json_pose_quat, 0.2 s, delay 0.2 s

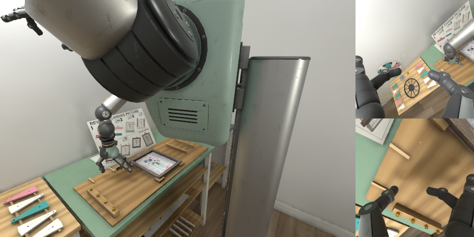R 516 -185 66, 0 -1 -100, -94 -34 0, 59, tips 0 -46 144, 23 102 129, 0 31 132, -23 103 129. L 499 13 666, 68 -34 -65, -73 -45 -52, 53, tips 0 36 132, 23 -103 129, 0 -34 134, -23 -102 129. Base. Camera -32 434 611, 28 -91 -32, -95 -30 2
{"right": {"position": [0.516, -0.185, 0.066], "rotation": [0.005, 0.819, -0.574, 0.003], "gripper": 0.059, "thumb": [0.000, -0.046, 0.144], "index": [0.023, 0.102, 0.129], "middle": [0.000, 0.031, 0.132], "ring": [-0.023, 0.103, 0.129]}, "left": {"position": [0.499, 0.013, 0.666], "rotation": [0.059, -0.744, 0.521, -0.415], "gripper": 0.053, "thumb": [0.000, 0.036, 0.132], "index": [0.023, -0.103, 0.129], "middle": [0.000, -0.034, 0.134], "ring": [-0.023, -0.102, 0.129]}, "base": [0.000, 0.000, 0.000]}

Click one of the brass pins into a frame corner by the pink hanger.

{"right": {"position": [0.532, -0.098, 0.060], "rotation": [0.007, 0.885, -0.466, 0.002], "gripper": 0.034, "thumb": [0.000, -0.029, 0.129], "middle": [0.000, 0.020, 0.131]}, "left": {"position": [0.499, 0.014, 0.666], "index": [0.023, -0.102, 0.130], "middle": [0.000, -0.035, 0.134]}}
